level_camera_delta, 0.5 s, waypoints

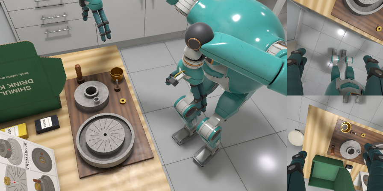R -163 600 822, 0 100 0, 63 0 -78, 126, tips 0 -75 146, 12 74 147, -12 74 147. L 154 641 527, 0 100 0, -63 0 78, 126, tips 0 75 145, 12 -74 147, -12 -74 147. Base. Camera 877, 3 77 63, 100 -4 0

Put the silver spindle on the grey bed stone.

R500500498500500500500 L500501498500500500500 B533548463
